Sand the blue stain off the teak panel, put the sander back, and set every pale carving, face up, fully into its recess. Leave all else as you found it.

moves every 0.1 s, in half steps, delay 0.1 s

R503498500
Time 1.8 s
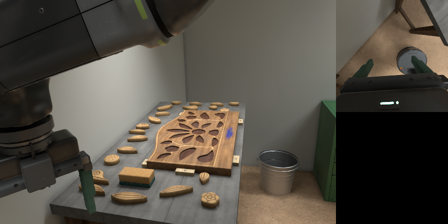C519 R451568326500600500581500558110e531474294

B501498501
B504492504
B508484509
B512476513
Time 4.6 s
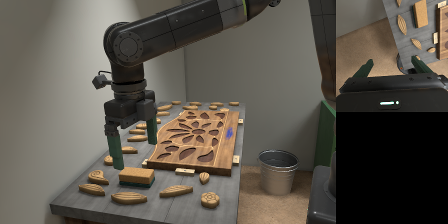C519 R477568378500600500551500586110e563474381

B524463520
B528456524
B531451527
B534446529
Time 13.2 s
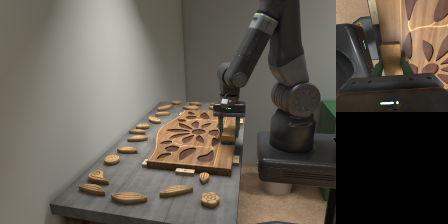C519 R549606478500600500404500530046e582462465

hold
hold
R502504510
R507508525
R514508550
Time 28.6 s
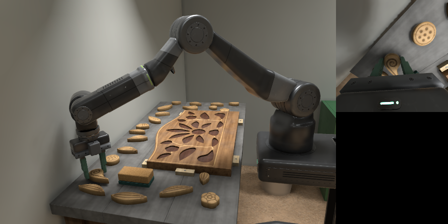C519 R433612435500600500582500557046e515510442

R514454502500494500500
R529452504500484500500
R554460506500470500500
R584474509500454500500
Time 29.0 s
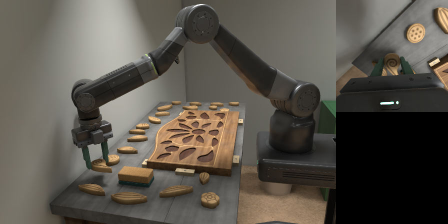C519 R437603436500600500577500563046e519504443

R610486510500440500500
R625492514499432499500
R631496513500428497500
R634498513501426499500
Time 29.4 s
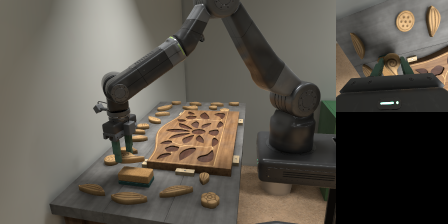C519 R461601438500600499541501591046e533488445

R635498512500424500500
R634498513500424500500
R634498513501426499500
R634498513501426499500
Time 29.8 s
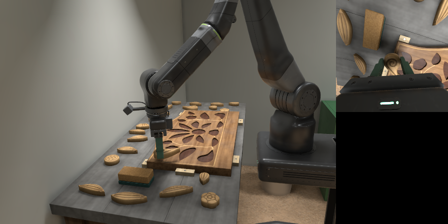C519 R489601441499600500486500599046e550475447

R628500514499430499500
R615504513499436499500
R593508511501448499500
R564510507501464499500
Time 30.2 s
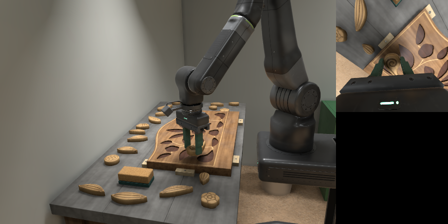C519 R515602443500600500440500580046e566467450

R537510504500478500500
R517510502
hold
hold
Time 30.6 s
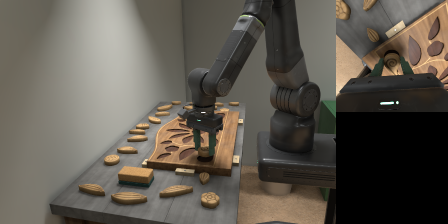C519 R522604444500600500430500571046e570466450

R500500500
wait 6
R499500501
hold
hold
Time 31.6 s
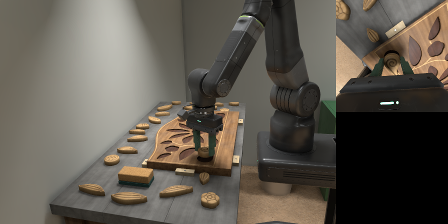C519 R522604444500600500430500572046e570466450

hold
R501502501
R500506500
R500512500
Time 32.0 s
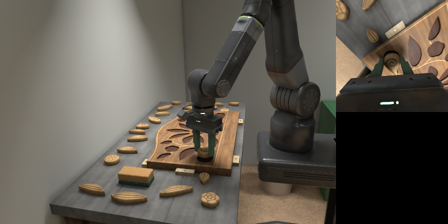C519 R522605444500600500430500572046e569466450

R500514500500498500500
R500516500
R501516501
R501512501
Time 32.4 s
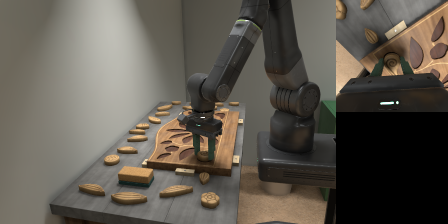C519 R522608444500600500430500571046e566468448

R501512501
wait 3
R499506501
hold
R497506500
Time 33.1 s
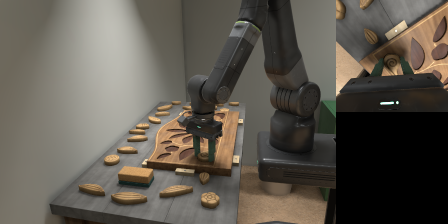C519 R522609443500600500430500571046e565468448

hold
R499506501500500500500
hold
R500506503
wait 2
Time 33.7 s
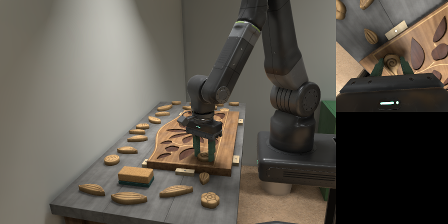C519 R522609443500600500430500571046e565468448

R499506501
hold
R500506500
R503506500
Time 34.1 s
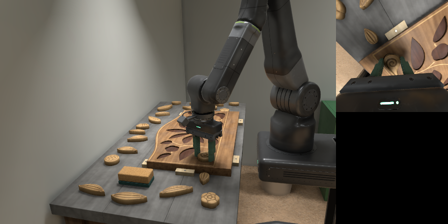C519 R522609444500600500430500571046e565469448

R503506503
R503504506
R502504504
R499504504
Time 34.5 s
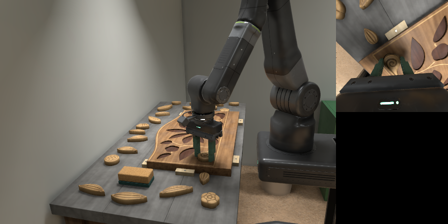C519 R522609444500600500430500571046e565468448

R500504503
hold
hold
hold
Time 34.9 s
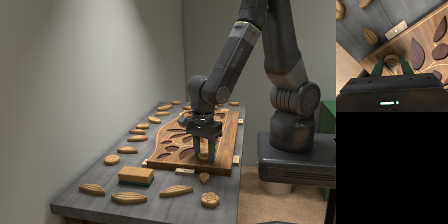C519 R522609444500600500430500571046e565469448

hold
R501500501500500500500
hold
hold
hold
R500500503500500500510
R500500503500500500506
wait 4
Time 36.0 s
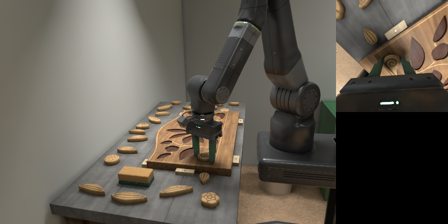C519 R522609444500600500430500571052e565469448

R500498500
R501494501
R501488499
R503478494
R499474480500500500511
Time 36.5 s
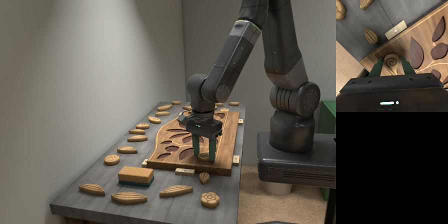C519 R522607443500600500430500571052e566468448

R497474459
R495482434
R494490408
R493496394
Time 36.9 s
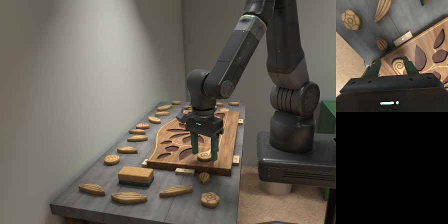C519 R521603433500600500430500571063e570467447

R493498386
R493500388
R494504397499498499500
R493506413
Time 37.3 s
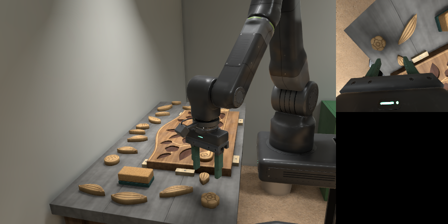C519 R519603408500600501430500571063e569470436

R497510438
R498510463
R499508486
R500506497
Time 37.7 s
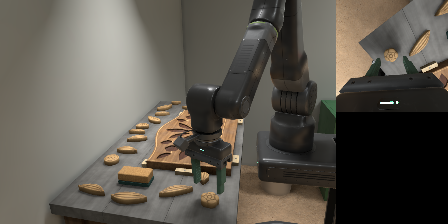C519 R518605396501600500429500571063e567474428

hold
hold
hold
R501508501
R501518501
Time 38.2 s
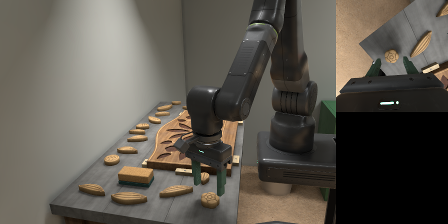C519 R518605396500600500429500571063e567474427

R503530503
R503534503500498500500
R503532503
R500524503499500501474
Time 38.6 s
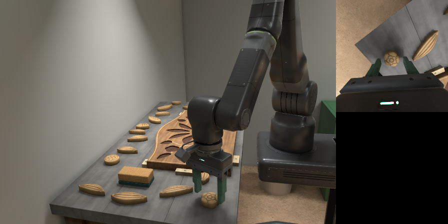C519 R518612396501600500429500570063e564477424

R500512503
hold
hold
hold
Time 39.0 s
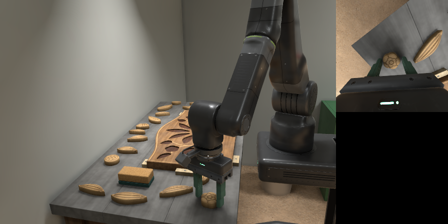C519 R518615397500600499429500570047e562478422

hold
R501496501
R501490501500500500491
R501480501
R500466503
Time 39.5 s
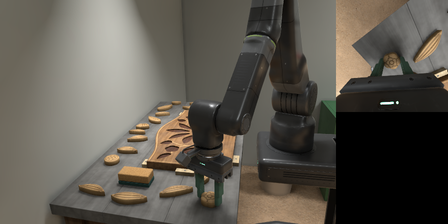C519 R519614397500600500429500570045e563478422

R499456504
R494454519500506500500
R489458536500512500500
R481470566500520500500
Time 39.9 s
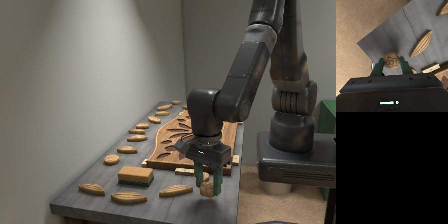C519 R518606398500600499430500571045e567474428

R473482592501528499500
R464490611501534499500
R461496621501538501500
R459500625501540501500
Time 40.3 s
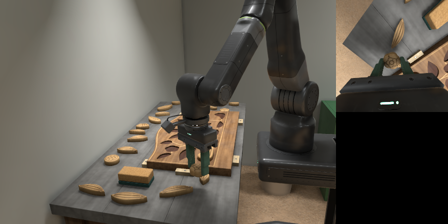C519 R512601416501600499445501584045e566470438

R461500627501540501500
R461500627501540501500
R461500624501540501500
R463504615503536500500
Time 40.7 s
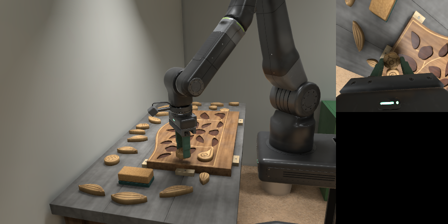C519 R503601442500600499472501596045e561470449

R467506602503532500500
R475510575501524501500
R485512549501514501500
R494510524501506501500
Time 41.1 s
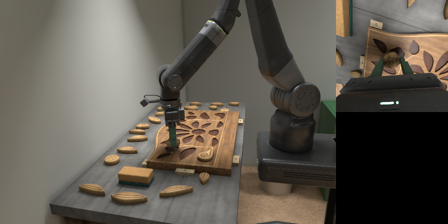C519 R496602463500600499495501600045e554472458

R498506509500504500500
hold
R503500500500500500500
R503500500
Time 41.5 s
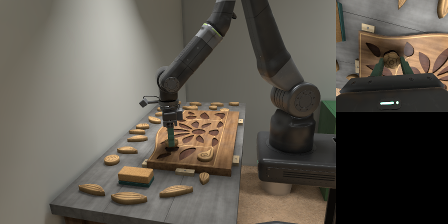C519 R495604467500600500499500600045e552473459

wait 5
R503498500
hold
hold
hold
R501502499
R501506499
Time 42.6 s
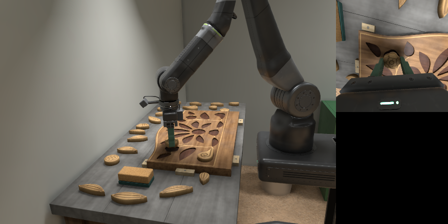C519 R495604466500600500499500600045e552473459

R501510501500498500500
R501514501
R501516501
R503516500
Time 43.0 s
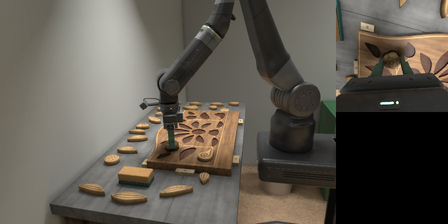C519 R495607466500600500498500600045e550474459

R503512500
R503508500
hold
hold
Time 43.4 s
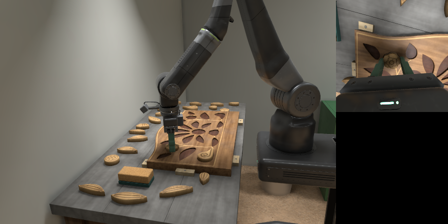C519 R495609466500600500498500600045e548475458

hold
R501498501
hold
hold
hold
R503500500500500500510
R503500500500500500507
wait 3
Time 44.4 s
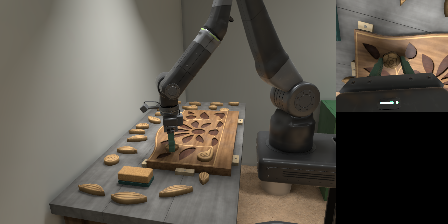C519 R495609466500600500498500600053e548475458

hold
R500496500
R500492500
R500486500
R500478494
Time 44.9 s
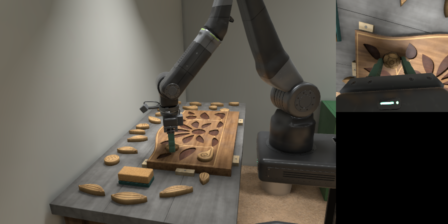C519 R495609466500600500498500600052e549475458

R494474483500502500500
R481474464500504500500
R470480443500506500500
R461490421500508500500
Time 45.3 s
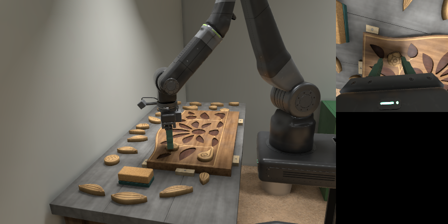C519 R493604462500600500499500600052e551473457

R453496409500508500500
R450498403500508500500
R450500400499510501500
R450500400499510501500
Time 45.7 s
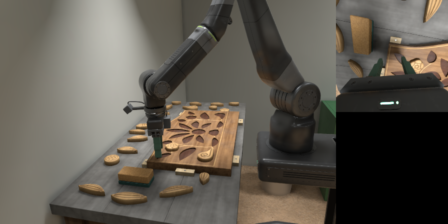C519 R483602444500600501505499600052e547477448

R450498400499508501500
R449498402499508501500
R450500403500510500500
R453502412499508499500
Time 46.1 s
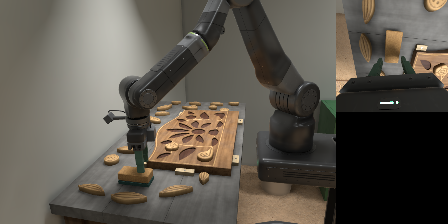C519 R472603422500600500512500599052e541484437

R464504427497506500500
R475506450499506501500
R484508470
R494508486
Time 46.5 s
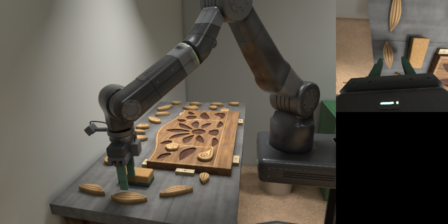C519 R464604406501600500517500598052e536492429

R500504497
hold
hold
hold
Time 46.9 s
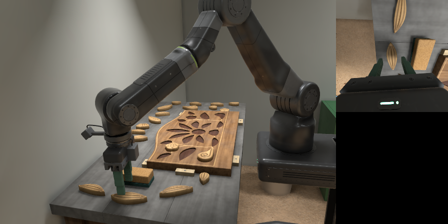C519 R463605404500600500518500598052e535493427

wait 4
R507498501500500500494
R511500499
R513504498
R510510498
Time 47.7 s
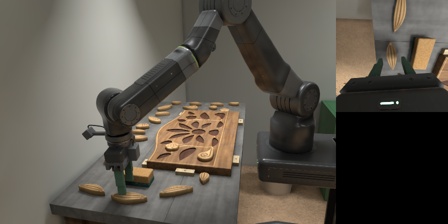C519 R464605404500600500518500598049e535493427

R506516500499498501500
R504524501
R503528503500500500500
R501528501
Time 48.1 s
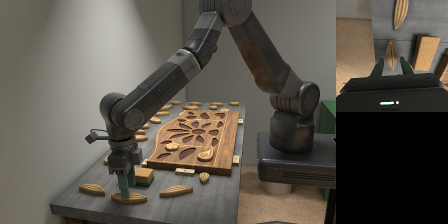C519 R465609403500600500517500599046e535494427

R501520501
R501512501500500500479
R501506501
hold
